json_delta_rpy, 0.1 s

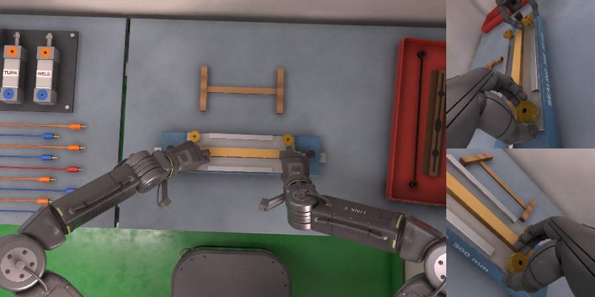R 487 -109 70, -1 0 -100, 100 4 -1, 35, tips 13 16 105, 20 63 106, 5 63 105, -8 34 55, -18 33 50. L 491 117 68, 0 2 -100, -46 89 1, 35, tips 13 -16 105, 20 -64 105, 5 -63 105, -8 -34 56, -18 -33 50. Base. Camera 404 35 1240, 11 1 -99, 3 -100 0

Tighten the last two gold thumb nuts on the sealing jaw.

{"right": {"position": {"x": 0.3, "y": -0.4, "z": 0.0}, "rotation": {"roll": 0.1, "pitch": -0.2, "yaw": 5.5}, "grip": 0.44}, "left": {"position": {"x": -1.4, "y": 0.1, "z": 0.8}, "rotation": {"roll": -0.9, "pitch": 0.5, "yaw": 11.7}}}
